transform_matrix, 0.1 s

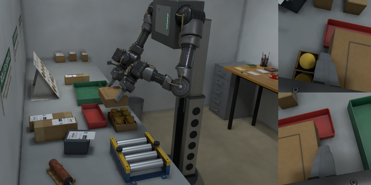R 462 -39 971, 57 -3 -82, 0 -100 4, 0. L 460 184 971, 57 4 -82, 1 -100 -4, 0. Base. Camera 840 1607 1570, -32 -88 -35, -95 32 4
right matrix: 0.823 0.004 0.567 0.462 0.027 -0.999 -0.033 -0.039 0.567 0.043 -0.823 0.971; gripper: 0.000
left matrix: 0.819 0.009 0.573 0.460 -0.015 -0.999 0.037 0.184 0.573 -0.039 -0.819 0.971; gripper: 0.000
base: 0.000 0.000 0.000

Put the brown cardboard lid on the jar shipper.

right matrix: 0.823 0.007 0.568 0.461 0.027 -0.999 -0.027 -0.037 0.567 0.037 -0.823 0.972
left matrix: 0.819 0.005 0.574 0.459 -0.016 -0.999 0.031 0.182 0.574 -0.035 -0.818 0.972
base: -0.005 0.000 0.001
